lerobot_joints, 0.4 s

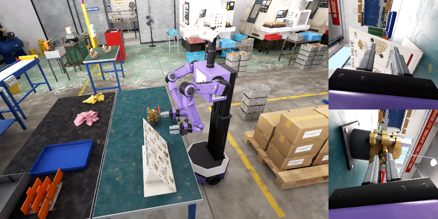R joints 86 -14 40 94 -106 -145 -88, 489 21 92, 99 -16 0, 5 32 95, 16. L joints 108 5 -10 125 -74 141 37, 479 277 119, 98 -18 0, 0 0 -100, 36. Torso joints 820. Base. Camera 734 1254 982, -18 -81 -55, -97 25 -6
{"right_j1.pos": 86.2, "right_j2.pos": -13.8, "right_j3.pos": 40.3, "right_j4.pos": 93.8, "right_j5.pos": -106.2, "right_j6.pos": -145.1, "right_j7.pos": -87.7, "right_grip.pos": 17, "left_j1.pos": 107.5, "left_j2.pos": 5.2, "left_j3.pos": -10.1, "left_j4.pos": 125.4, "left_j5.pos": -73.7, "left_j6.pos": 140.9, "left_j7.pos": 37.1, "left_grip.pos": 38, "t1.pos": 819.7, "forward.pos": 0.0, "left.pos": 0.0, "turn_left.pos": 0.0}

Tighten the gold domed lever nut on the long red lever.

{"right_j1.pos": 76.9, "right_j2.pos": -4.9, "right_j3.pos": 49.2, "right_j4.pos": 93.5, "right_j5.pos": -119.8, "right_j6.pos": -148.7, "right_j7.pos": -36.5, "right_grip.pos": 0, "left_j1.pos": 107.5, "left_j2.pos": 5.3, "left_j3.pos": -10.1, "left_j4.pos": 125.3, "left_j5.pos": -73.6, "left_j6.pos": 140.7, "left_j7.pos": 37.3, "left_grip.pos": 38, "t1.pos": 819.5, "forward.pos": 0.0, "left.pos": 0.0, "turn_left.pos": 0.0}
